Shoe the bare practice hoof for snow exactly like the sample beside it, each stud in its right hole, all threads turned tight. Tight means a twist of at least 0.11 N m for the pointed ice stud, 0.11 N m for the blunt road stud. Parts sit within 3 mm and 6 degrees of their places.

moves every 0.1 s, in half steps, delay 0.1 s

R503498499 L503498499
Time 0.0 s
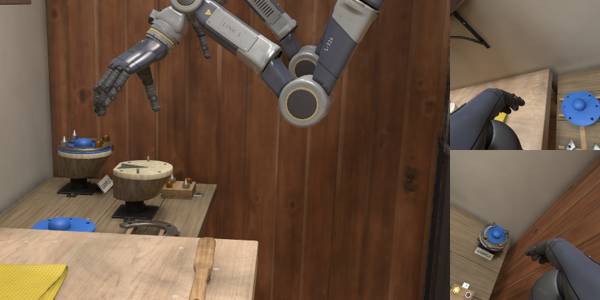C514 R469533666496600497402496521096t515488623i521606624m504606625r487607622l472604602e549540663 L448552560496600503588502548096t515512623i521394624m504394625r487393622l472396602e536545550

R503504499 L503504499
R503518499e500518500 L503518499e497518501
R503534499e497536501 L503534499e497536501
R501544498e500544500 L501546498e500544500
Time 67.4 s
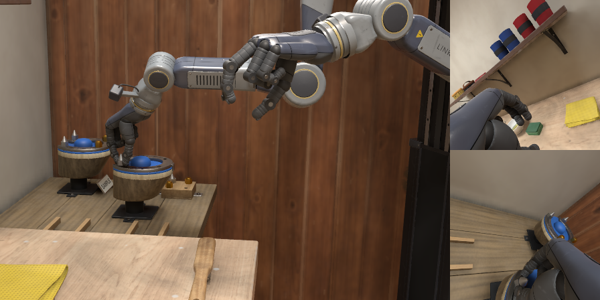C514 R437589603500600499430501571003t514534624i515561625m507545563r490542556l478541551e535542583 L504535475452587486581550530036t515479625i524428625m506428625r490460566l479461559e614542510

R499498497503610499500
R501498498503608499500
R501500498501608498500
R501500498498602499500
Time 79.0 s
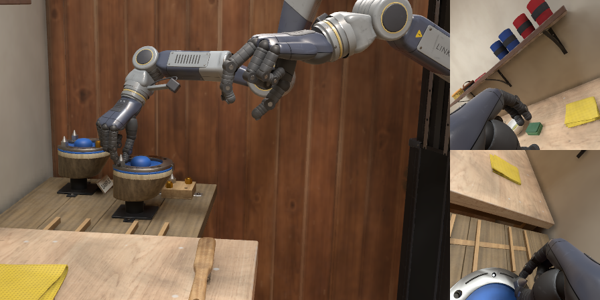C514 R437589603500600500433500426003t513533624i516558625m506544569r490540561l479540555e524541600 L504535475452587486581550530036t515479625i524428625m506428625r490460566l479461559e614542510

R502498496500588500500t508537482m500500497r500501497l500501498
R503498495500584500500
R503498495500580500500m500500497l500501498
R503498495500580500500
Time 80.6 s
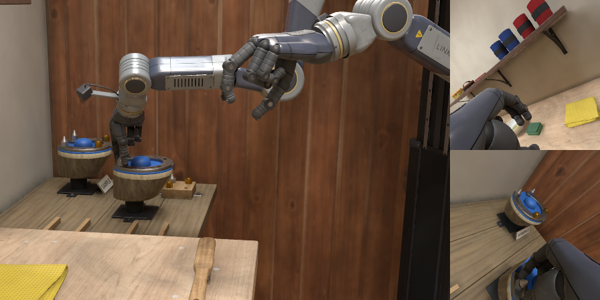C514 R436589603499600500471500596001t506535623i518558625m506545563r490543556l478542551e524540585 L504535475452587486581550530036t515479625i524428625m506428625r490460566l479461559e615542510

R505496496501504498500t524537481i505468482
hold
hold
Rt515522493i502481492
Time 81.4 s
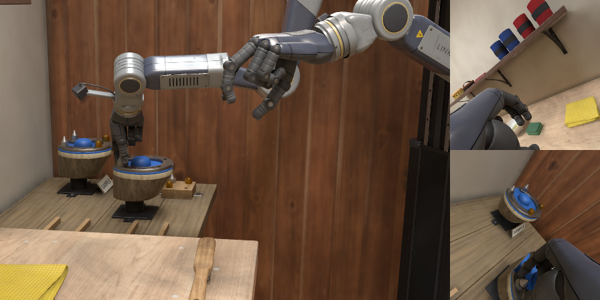C514 R436589603499600500476500597004t504534623i519561626m506545563r490543556l478542551e522539584 L504535475452587486581550530036t515479625i524428625m506428625r490460566l479461559e615542510

Rt503492500i499506499m500499502r500499502l500499501
Rt506492501i497509499m500499506r500498504l501498503
Rt508495501i497509499r500496505l501498506
Rt507498501i498503500m500500506r500498506l500500504
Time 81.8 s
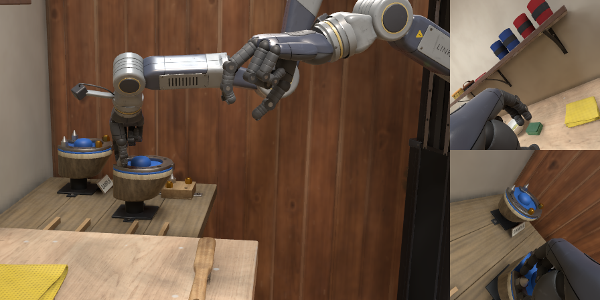C514 R437589602500600500477500597015t508526623i517568625m506544567r490542558l478540553e522539584 L504535475452587486581550530036t515479625i524428625m506428625r490460566l479461559e615542510

Ri499499501m500500506r500500504l500500503
R500488500r500501503l500500502
R501464503t502500500r500500502
R511452514499496502500t501500500r500500502l500500502
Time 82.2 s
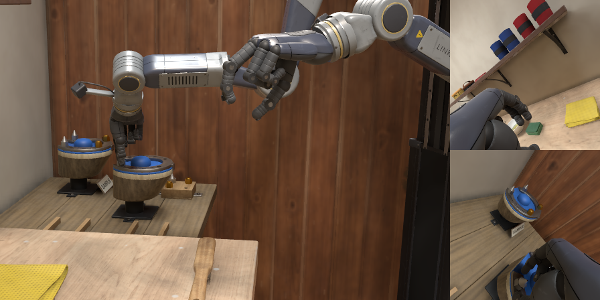C514 R436587602500600500477500597017t514525624i515569626m506544573r490541564l478540557e522538584 L504535475452587486581550530036t515479625i524428625m506428625r490460566l479461559e614542510

R524462537500486500500m500500501
R538480562500478500500r500500501
R545490582500472500500l501499501
R550496591500468500500
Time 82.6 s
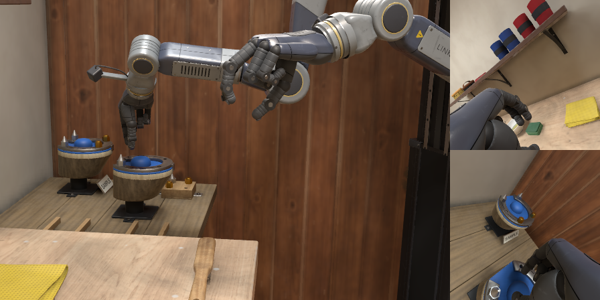C514 R442580612500600500465500594016t515525624i515569626m506543574r490540565l478540559e528541587 L504535475452587486581550530036t515479625i524428625m506428625r490460566l479461559e615542510

R550500591500468500500
R548508586500468500500
R545524579500468500500
R538542567500468500500
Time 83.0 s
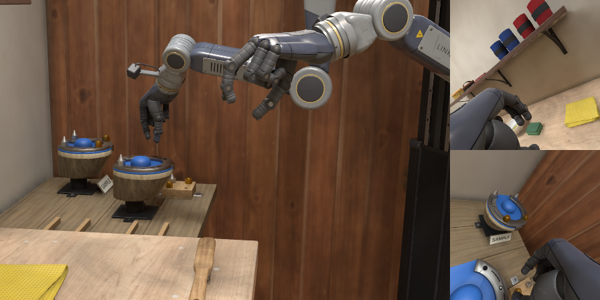C514 R453582632500600500443500582016t515525624i515569626m506543574r490540566l479539560e543545595 L504535475452587486581550530036t515479625i524428625m506428625r490460566l479461559e614542510

R530558551502468501500
R525568540502472501500
R519572532500474500500
R515566523500478500500
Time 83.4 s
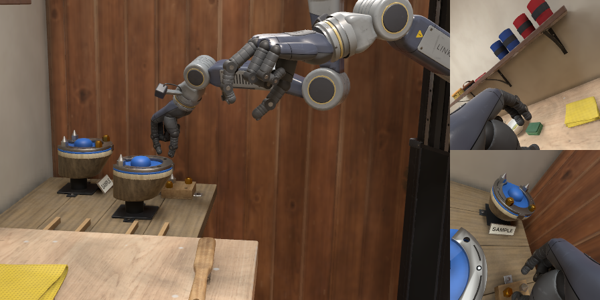C514 R459595643500600500426500567016t515525624i515569626m506543574r490540566l479539560e551545597 L504535475452587486581550530036t515479625i524428625m506428625r490460566l479461559e614542510

R513552518502484501500
R508532511501490503500
R504512505499496502500
R504500502500498500500
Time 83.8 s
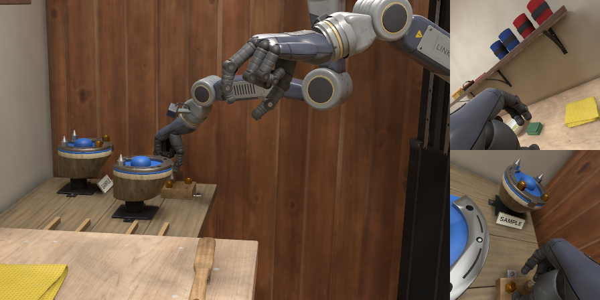C514 R460605646500600500419500558016t515525624i515569626m506543574r490540566l479539560e552545597 L504535475452587486581550530036t515479625i524428625m506428625r490460566l479461559e614542510

hold
hold
hold
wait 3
R500520500
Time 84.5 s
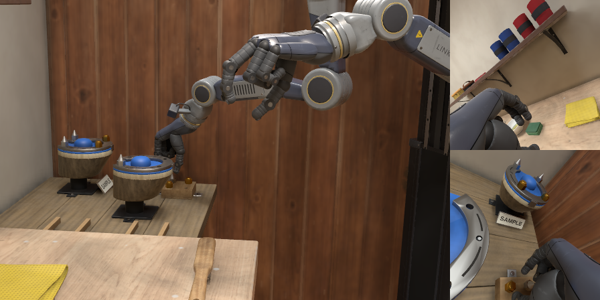C514 R461605646500600500418500558016t515525624i515569626m506543574r490540566l479539560e552545597 L504535475452587486581550530036t515479625i524428625m506428625r490460566l479461559e614542510

R499540502
R499544502
R502536501
R502520501
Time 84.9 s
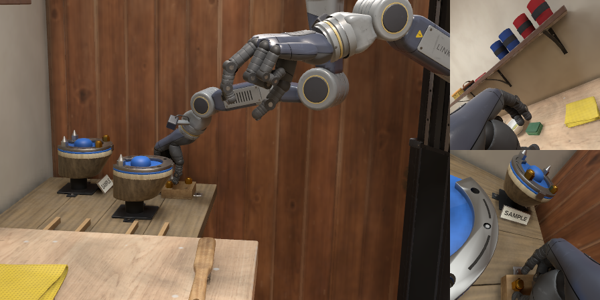C514 R460613647500600500418500558016t515525624i515569626m506543574r490540566l479539560e550545597 L504535475452587486581550530036t515479625i524428625m506428625r490460566l479461559e614542510

hold
hold
hold
Rt500504500i500494499
hold
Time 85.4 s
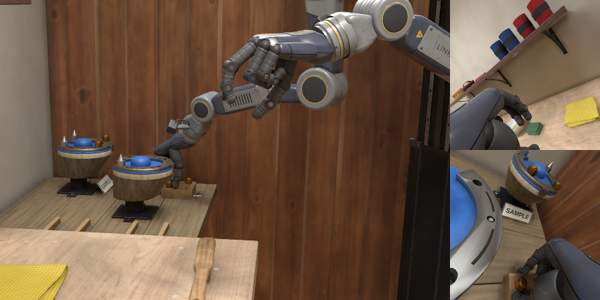C514 R460615647500600500418500558016t515525624i515569626m506543574r490540566l479539560e549545597 L504535475452587486581550530036t515479625i524428625m506428625r490460566l479461559e614542510

Rt500504500i500494500
Rt500504500i500496500
Ri500496500
Rt500503500i500495500
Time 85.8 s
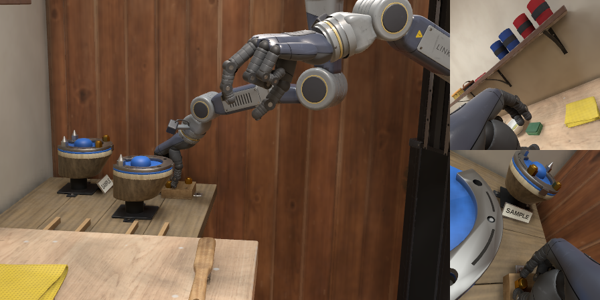C514 R460615647500600500418500558007t515530624i515562625m506543574r490540566l479539560e549545597 L504535475452587486581550530036t515479625i524428625m506428625r490460566l479461559e614542510

Rt500504500i500497500
Rt501505498i501495498m500500499l500500499
Rt501512497i502489496m500500497r500500497l500500498
Rt502516494i503484493l501500497
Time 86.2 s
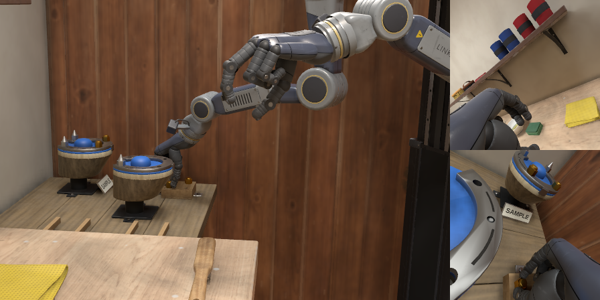C514 R460615647500600500418500558005t515532624i516560625m506544574r490540565l479539559e549545597 L504535475452587486581550530036t515479625i524428625m506428625r490460566l479461559e614542510

R503488499i502485494m500500497
R503470499t502516494i503484494m500500497r500500497l501500497
R501458498500494500500m500500497
R501456494500488500500t501516495m500500497r499500497l500500498
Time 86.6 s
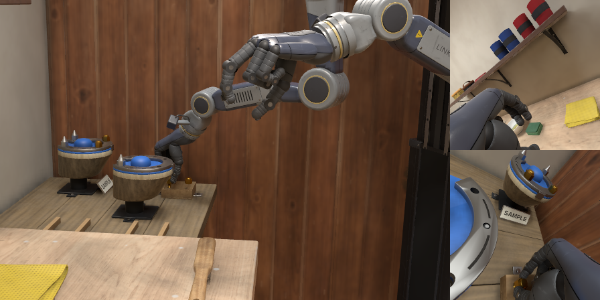C514 R460611647500600500418500557004t515533624i516559625m507544570r491540562l480539556e550545597 L504535475452587486581550530036t515479625i524428625m506428625r490460566l479461559e614542510

R502452492500480500500m500500497r499500497l500500498
R502442488500470500500
R503436486498464499500t502516495m500500497r500501498l500501498
R501434485498462499500
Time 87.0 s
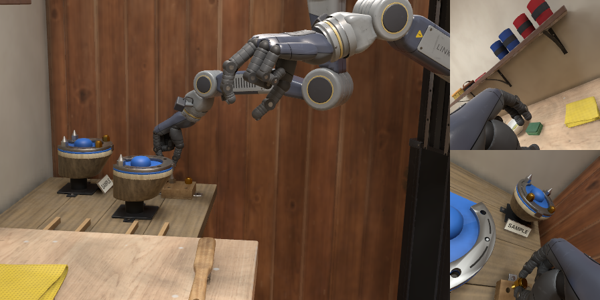C514 R460599644500600500409500541004t515533624i517559625m507544567r490540559l479539553e552545597 L504535475452587486581550530036t515479625i524428625m506428625r490460566l479461559e614542510

R500434482499464502500t503516495m500500497r500501498
R501438480499464502500m500501498r500501499l500501499
R501444476500462500500
R501452471500462500500
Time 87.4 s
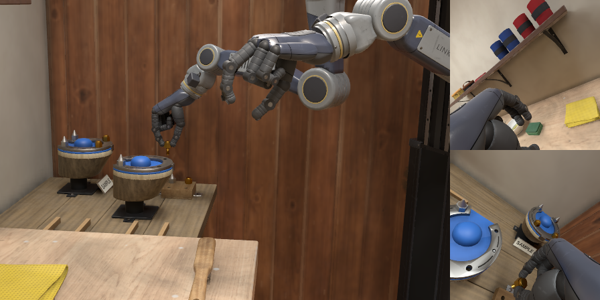C514 R460585640500600500401500514004t515533624i517559625m507545563r490541557l478541552e550545597 L504535475452587486581550530036t515479625i524428625m506428625r490460566l479461559e614542510

R501462462500464500500r500501499l500501499
R501472455500464500500
R500480448498462499500
R501488442498462499500
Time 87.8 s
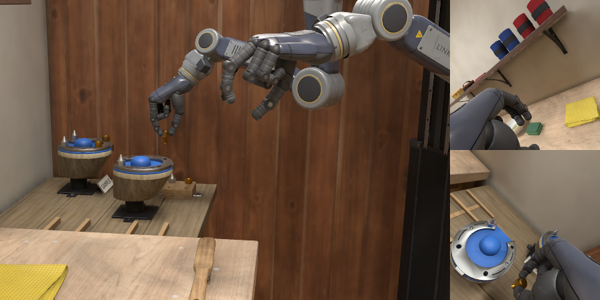C514 R459578631500600500401500485004t515533624i517559625m507545563r490542556l478542551e547545597 L504535475452587486581550530036t515479625i524428625m506428625r490460566l479461559e614542510

R502494436500464500500
R501500433500464500500
R499500432500464500500
R501500433500464500500
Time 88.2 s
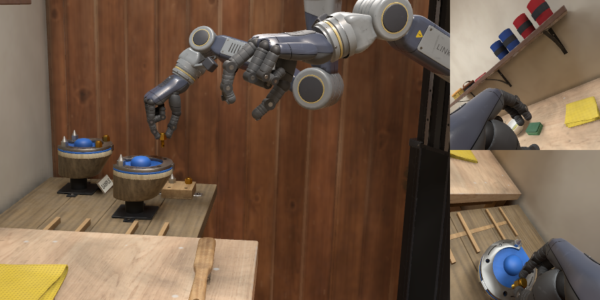C514 R459577617500600500409500458004t515533624i517559625m507545563r490542556l478542551e547545597 L504535475452587486581550530036t515479625i524428625m506428625r490460566l479461559e614542510

R501502437498464499500
R501508446498466499500
R500512462499470502500
R501516480499478502500t503516495i501484494r499501500
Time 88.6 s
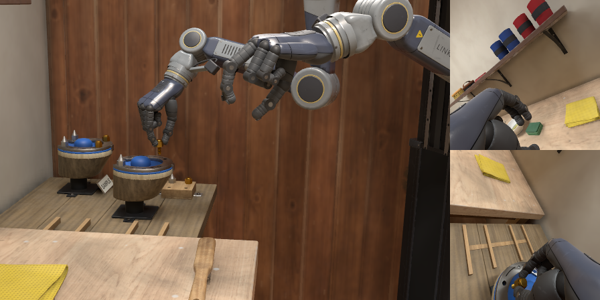C514 R458578604500600500424500435004t515533624i517559625m507545563r490542556l478542551e545545597 L504535475452587486581550530036t515479625i524428625m506428625r490460566l479461559e614542510

R503514495500488500500
R503506499
hold
hold
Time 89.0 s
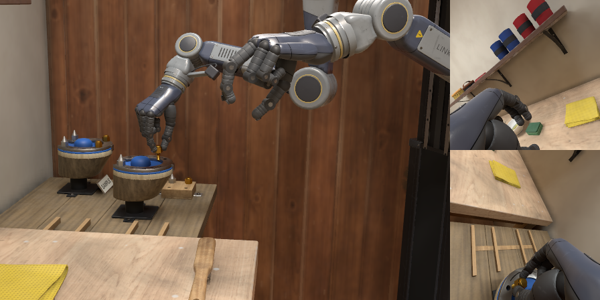C514 R458581602500600500429500429004t516533624i516559625m507545563r490543556l478542551e544545597 L504535475452587486581550530036t515479625i524428625m506428625r490460566l479461559e614542510

R504508500
R506514501
R504512500
R503508499
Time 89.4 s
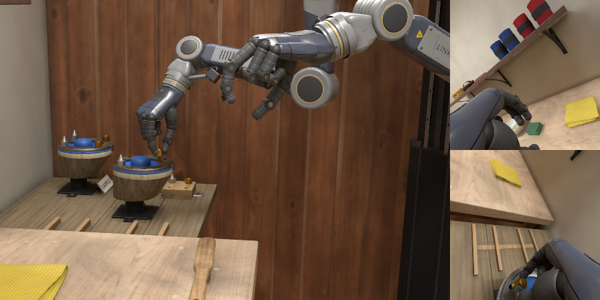C514 R459583602500600500429500429004t516533624i516559625m507545563r490543556l478542551e545545597 L504535475452587486581550530036t515479625i524428625m506428625r490460566l479461559e614542510

R503506499
R502504501
R502506501
R502506501
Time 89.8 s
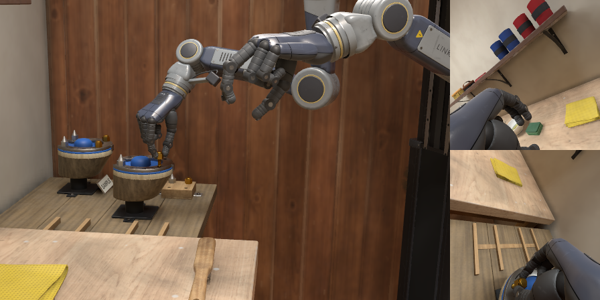C514 R459585602500600500429500429004t516533624i516559625m507545563r490543556l478542551e545545597 L504535475452587486581550530036t515479625i524428625m506428625r490460566l479461559e614542510

hold
hold
hold
R502502501
R502506501
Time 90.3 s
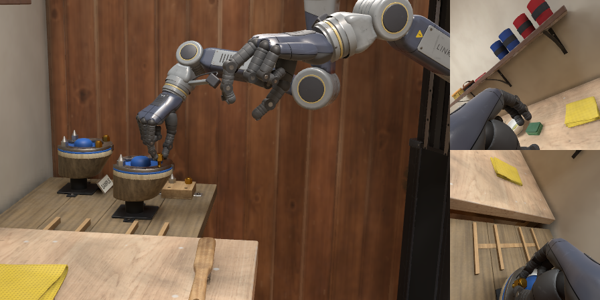C514 R459585602500600500429500430004t516533624i516559625m507545563r490543556l478542551e546545597 L504535475452587486581550530036t515479625i524428625m506428625r490460566l479461559e614542510

R503508499
R503508499
hold
hold
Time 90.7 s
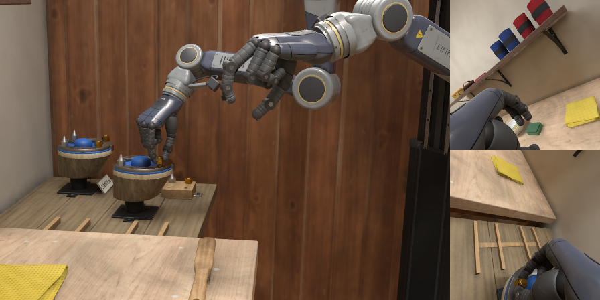C514 R459587602500600500429500429004t516533624i516559625m507545563r490543556l478542551e546545597 L504535475452587486581550530036t515479625i524428625m506428625r490460566l479461559e614542510

hold
R502502501
R502504501500506500500t501516495
R502502501500538500500
R502502501501572498500
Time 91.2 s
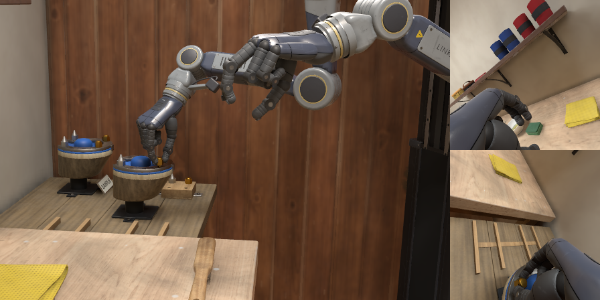C514 R459588602500600500425500434004t516533624i516559625m507545563r490543556l478542551e547545597 L504535475452587486581550530036t515479625i524428625m506428625r490460566l479461559e614542510

R502502501500584500500
R504502502500582500500
R502502501500580500500
R502502501500578500500
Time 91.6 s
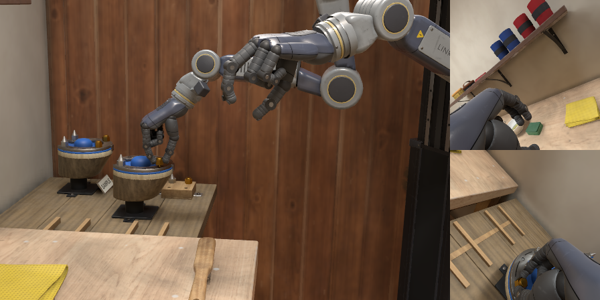C514 R459588602501600500401501489004t515533624i516560625m507545563r490543556l478542551e560545600 L504535475452587486581550530036t515479625i524428625m506428625r490460566l479461559e614542510

R503502499500578500500
R503502499500580500500
R502502501500586500500
R502502501503594499500
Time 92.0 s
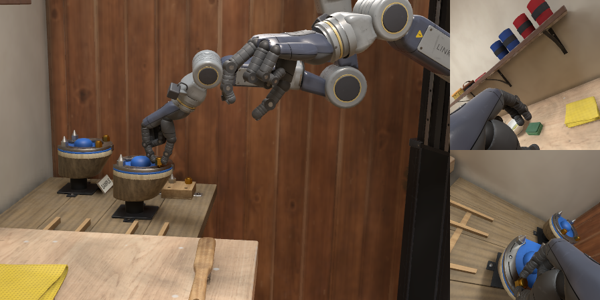C514 R459588602500600499412501548004t515533624i516560625m507545563r490543556l478542551e561544602 L504535475452587486581550530036t515479625i524428625m506428625r490460566l479461559e614542510

R502500501501602498500
R502500501501608498500
R502502501501610498500
R504500500501610498500
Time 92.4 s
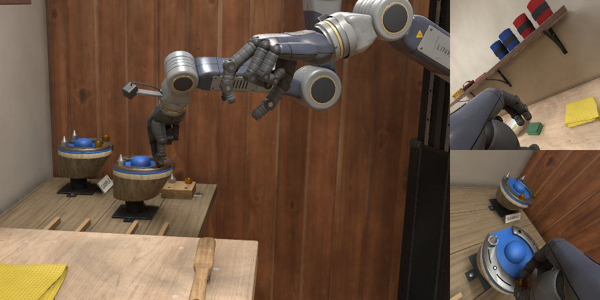C514 R458588602500600500471500596004t515533624i516559625m507545563r490543556l478542551e545545598 L504535475452587486581550530036t515479625i524428625m506428625r490460566l479461559e614542510

R504500500499608497500
R503500499498606499500
R504500497498572499500
hold
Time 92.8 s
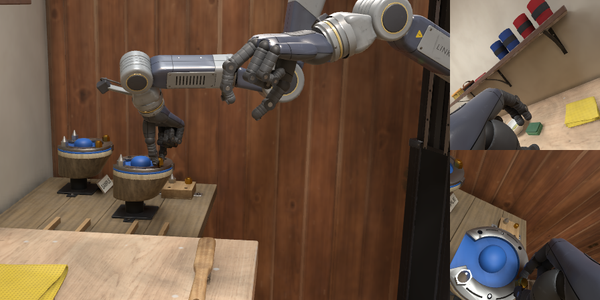C514 R458588602500600500548500588004t515533624i516560625m507545563r490543556l478542551e525540589 L504535475452587486581550530036t515479625i524428625m506428625r490460566l479461559e614542510

R504498497498504499500
hold
Rt501513496i502486495
R501500498500494500500t500505498i501494498
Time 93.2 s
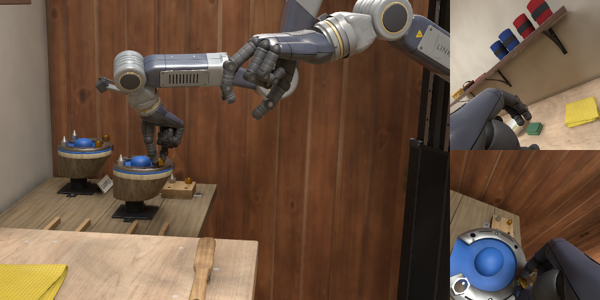C514 R459588602500600500553500585004t516533624i516560625m507545563r490543556l478542551e522539587 L504535475452587486581550530036t515479625i524428625m506428625r490460566l479461559e615542510

R501500498500486500500t500499500i500501500
R503500499499456502500t500498500i500502500
R503500499497420501500t500497500i500502500
R503498499500402500500t500496500i500502500
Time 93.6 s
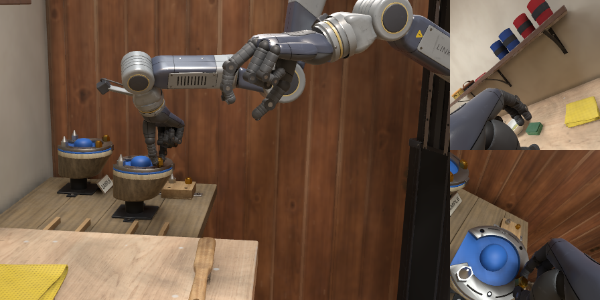C514 R459588602500600500530500595007t516532624i515563626m507545563r490543556l478542551e525541589 L504535475452587486581550530036t515479625i524428625m506428625r490460566l479461559e614542510

R503498499500398500500
R503498499500398500500
R502500501499400502500i500501499m500500502r500499502l500499501
R501500498499400502500i500502500m500500504r500500504l501497503
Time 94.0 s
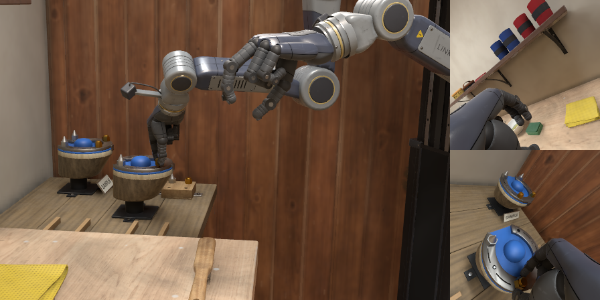C514 R459588602501600500455501589011t516528624i515564625m507545563r490543556l478542551e544545597 L504535475452587486581550530036t515479625i524428625m506428625r490460566l479461559e614542510

R502498501499400502500t499499500m500499504r500499503l500499504
R502498501499408502500m500499507r500498506l501499503
R504500502499416502500t499499501r500498505l500501504
R503500504500422500500m499501504r500499505l501499504
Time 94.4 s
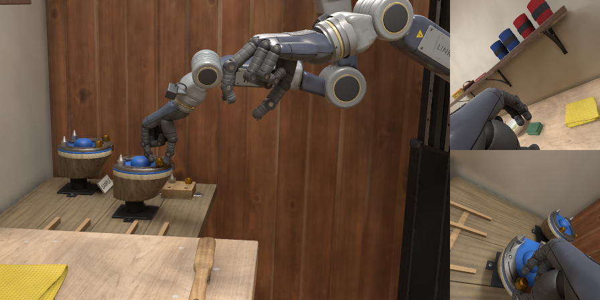C514 R459588602501600499407501536012t515528624i515567626m507544570r490541562l478540555e560545602 L504535475452587486581550530036t515479625i524428625m506428625r490460566l479461559e614542510

R501500503500424500500m499500502r500500502l501499504
R501500503499424502500m500500502r500500502
R502500501499422502500
R503498499500418500500m500500502
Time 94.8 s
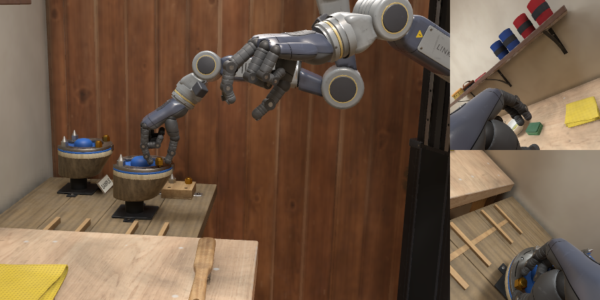C514 R459588602501600500402501479013t515527625i515567626m506544573r490540566l479539559e560545600 L504535475452587486581550530036t515479625i524428625m506428625r490460566l479461559e614542510

R503498499500414500500
R502498501499406502500
R502498501499400502500
R502498501500398500500
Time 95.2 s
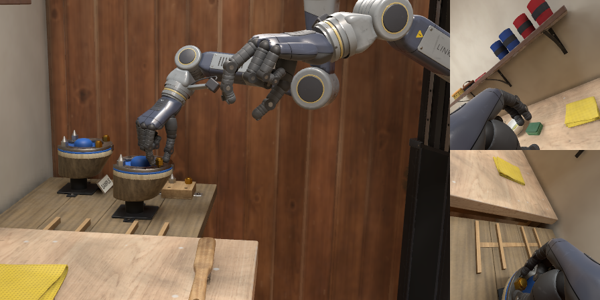C514 R459588602500600499438500422013t515527625i515567626m506544574r490540566l479539560e545545597 L504535475452587486581550530036t515479625i524428625m506428625r490460566l479461559e614542510

R502500501500398500500
R504500502500398500500
R504498502502398501500
R502498501502400501500
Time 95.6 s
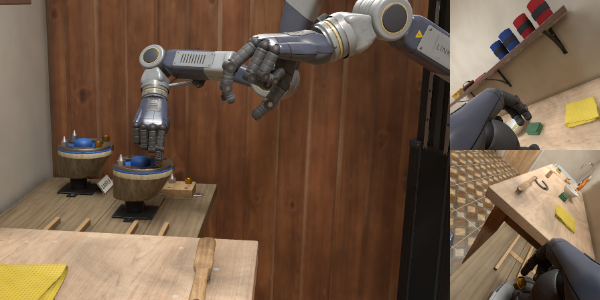C514 R459588602500600499511499401013t515527625i516567626m506544574r490540566l479539560e523541599 L504535475452587486581550530036t515479625i524428625m506428625r490460566l479461559e614542510

R502498501500410500500
R504498502500446500500
hold
hold
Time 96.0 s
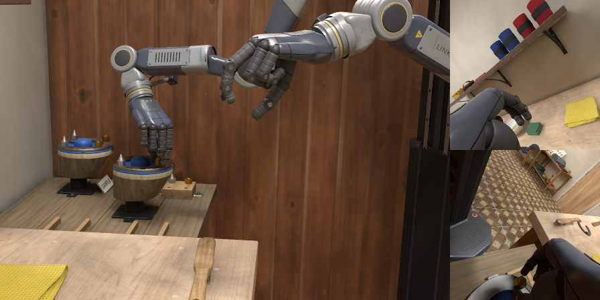C514 R459588602500600500560499420013t515527625i515567626m506544574r490540566l479539560e512536603 L504535475452587486581550530036t515479625i524428625m506428625r490460566l479461559e614542510

R503498499500504500500t500502500i499499500
R503498499500516500500t500506500i500495500
R500500500500528500500
R500500500500532500500t500506500i500494500e513506489
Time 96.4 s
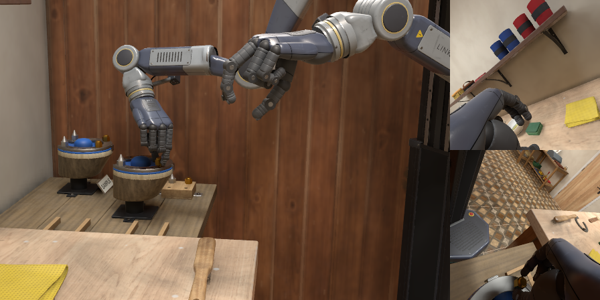C514 R459588602500600500553499415008t515531625i515564626m506544574r490540566l479539560e513536603 L504535475452587486581550530036t515479625i524428625m506428625r490460566l479461559e615542510

R503500499500528500500t500506500i500494500
R503500499500528500500t500504499i500496499
R503500499500534500500t502511496i502489496m500500498r500500498l500501498
R503500499502560501500t503519493i503483493m500500497r500500497l501500497
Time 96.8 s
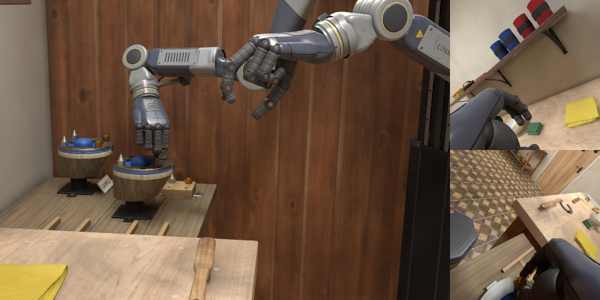C514 R459588602501600499532499405005t514533625i515561626m506544575r490540566l479539559e516538601 L504535475452587486581550530036t515479625i524428625m506428625r490460566l479461559e615542510

R501500498502590501500t503521492i503481492l501500497
R503500499500602500500t503522492i503481493m500500497r500500497l501501497
R504500497499602502500m500500497r500500497l501500497
R504500497500602500500t503521492m500500497l500500498
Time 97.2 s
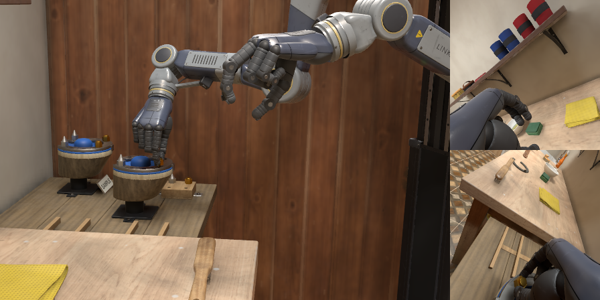C514 R459588602500600500466500406003t514534624i516560625m506544571r490540562l479540556e529543597 L504535475452587486581550530036t515479625i524428625m506428625r490460566l479461559e615542510

R503500499500602500500m500500497r500500497l500500498
R501500498500596500500
R502500496500590500500m500500497r500501497l500501498
R502500496500584500500
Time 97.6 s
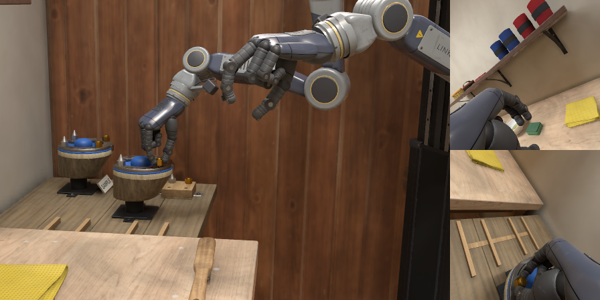C514 R459588602501600500411501455003t514534624i516560625m506544568r490540559l479540553e552545598 L504535475452587486581550530036t515479625i524428625m506428625r490460566l479461559e614542510

R502500496500578500500m500500497r500501498l500501498
R502500496500578500500
R502500496502578501500t504521493m500500497r500501499l500501499
R502500496503578499500
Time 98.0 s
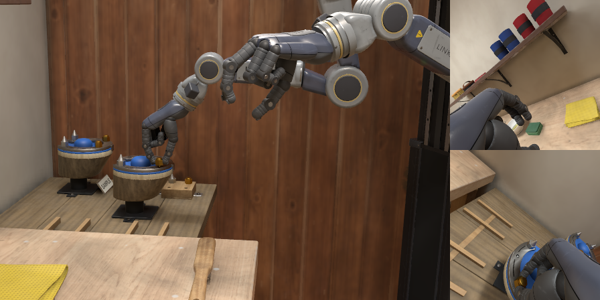C514 R459588602501600499401501515003t514534624i516560625m506544565r490541557l478541551e562544602 L504535475452587486581550530036t515479625i524428625m506428625r490460566l479461559e614542510

R501498498501584498500
R499500497501594498500t505521492m500501499r499501499
R499500497503600499500
R501498498503604499500
